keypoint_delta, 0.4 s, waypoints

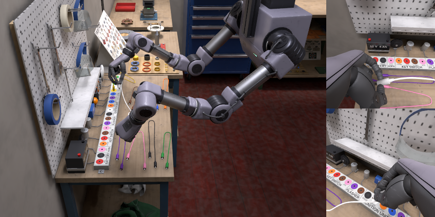R -216 820 1443, 5 92 -39, -98 -3 -21, 0, tips 15 39 124, 21 48 124, 5 59 127, -12 43 56, -28 40 51. L -132 843 1073, 13 81 57, 88 -36 32, 1, tips 15 -34 108, 22 -55 109, 5 -45 63, -12 -43 56, -28 -40 51. Base. Camera 1000, 0 56 83, 100 0 0

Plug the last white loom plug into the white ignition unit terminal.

R475532624475518557475518574t502518493i500494497m500487494r500499501l500500500 L451553627512448547520449556t502495498i499506497m500500500r500500500l500500500 B500500500
